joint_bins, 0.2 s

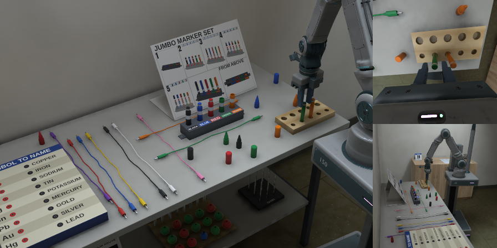R joints 90 28 -9 129 11 24 -25, 9 -377 109, 0 1 -100, -99 -13 0, 32. Torso joints 549. Base. Camera 1008 775 1055, -34 -74 -58, -90 43 -2

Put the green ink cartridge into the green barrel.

128 130 128 128 129 127 128 74 128 128 128 128
